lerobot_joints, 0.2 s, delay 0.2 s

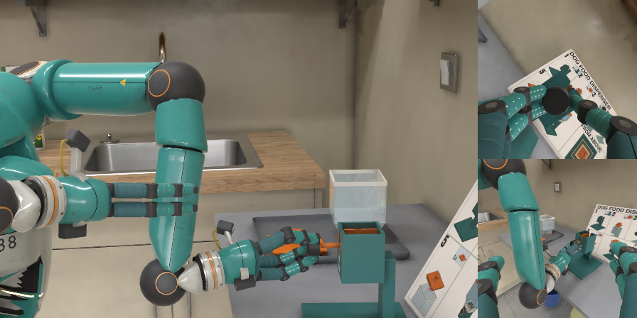R joints 29 14 7 134 74 -82 67, 388 -46 279, 35 92 -17, 94 -34 7, 126, tips 0 -75 146, 12 74 147, -12 74 147. L joints 108 12 -140 96 -135 110 124, 549 184 141, 80 58 11, 29 -55 78, 25, tips 0 22 145, 12 -21 146, -12 -19 146. Torso joints 487. Base. Camera 810 -849 529, -33 92 -22, 94 34 -2
{"right_j1.pos": 28.6, "right_j2.pos": 13.9, "right_j3.pos": 6.5, "right_j4.pos": 134.5, "right_j5.pos": 74.0, "right_j6.pos": -82.0, "right_j7.pos": 67.4, "right_grip.pos": 100, "right_thumb_x.pos": 0.0, "right_thumb_y.pos": -74.9, "right_thumb_z.pos": 145.6, "right_index_x.pos": 11.5, "right_index_y.pos": 73.6, "right_index_z.pos": 146.7, "right_middle_x.pos": -11.5, "right_middle_y.pos": 73.6, "right_middle_z.pos": 146.7, "left_j1.pos": 108.4, "left_j2.pos": 11.8, "left_j3.pos": -139.7, "left_j4.pos": 95.8, "left_j5.pos": -134.6, "left_j6.pos": 110.1, "left_j7.pos": 124.3, "left_grip.pos": 20, "left_thumb_x.pos": 0.0, "left_thumb_y.pos": 21.9, "left_thumb_z.pos": 145.1, "left_index_x.pos": 11.5, "left_index_y.pos": -21.1, "left_index_z.pos": 146.4, "left_middle_x.pos": -11.5, "left_middle_y.pos": -19.4, "left_middle_z.pos": 146.1, "t1.pos": 486.8, "forward.pos": 0.0, "left.pos": 0.0, "turn_left.pos": 0.0}

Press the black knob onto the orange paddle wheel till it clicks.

{"right_j1.pos": 28.6, "right_j2.pos": 13.9, "right_j3.pos": 6.5, "right_j4.pos": 134.5, "right_j5.pos": 74.0, "right_j6.pos": -82.0, "right_j7.pos": 67.3, "right_grip.pos": 100, "right_thumb_x.pos": 0.0, "right_thumb_y.pos": -74.9, "right_thumb_z.pos": 145.6, "right_index_x.pos": 11.5, "right_index_y.pos": 73.6, "right_index_z.pos": 146.8, "right_middle_x.pos": -11.5, "right_middle_y.pos": 73.6, "right_middle_z.pos": 146.8, "left_j1.pos": 108.4, "left_j2.pos": 12.3, "left_j3.pos": -140.1, "left_j4.pos": 94.8, "left_j5.pos": -135.3, "left_j6.pos": 108.7, "left_j7.pos": 123.6, "left_grip.pos": 8, "left_thumb_x.pos": 0.0, "left_thumb_y.pos": 6.5, "left_thumb_z.pos": 139.9, "left_index_x.pos": 11.5, "left_index_y.pos": -8.0, "left_index_z.pos": 142.3, "left_middle_x.pos": -11.5, "left_middle_y.pos": -8.3, "left_middle_z.pos": 142.8, "t1.pos": 486.8, "forward.pos": 0.2, "left.pos": -0.1, "turn_left.pos": 0.0}
